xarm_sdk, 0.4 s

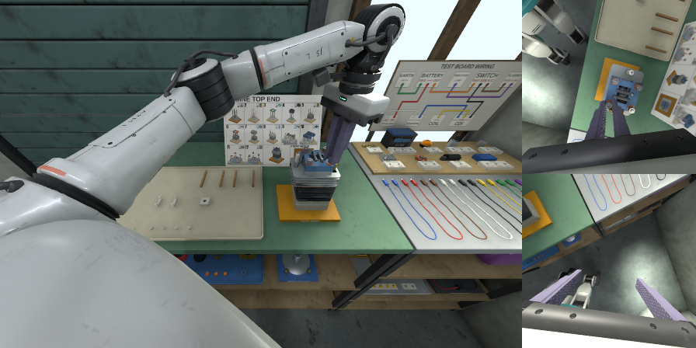R 405 -302 299, 0 0 -100, 0 -100 0, 128. L 554 99 232, 0 0 -100, 53 85 0, 14. Base. Head 34 42. Camera 139 47 505, 62 42 -67, 56 -83 0
right.set_servo_cartesian([404.7, -302.4, 298.6, -179.9, 0.0, -0.1])
right.set_gripper_position(850)
left.set_servo_cartesian([553.7, 99.0, 232.1, 180.0, 0.1, 147.7])
left.set_gripper_position(93)
base.move(0.0, 0.0, 0.0)
head.move(34.0, 41.9)

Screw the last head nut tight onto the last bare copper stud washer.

right.set_servo_cartesian([404.8, -302.3, 298.6, -179.9, 0.0, -0.1])
left.set_servo_cartesian([553.7, 99.0, 231.1, 180.0, 0.1, 182.7])
left.set_gripper_position(192)
base.move(0.1, 0.1, 0.0)
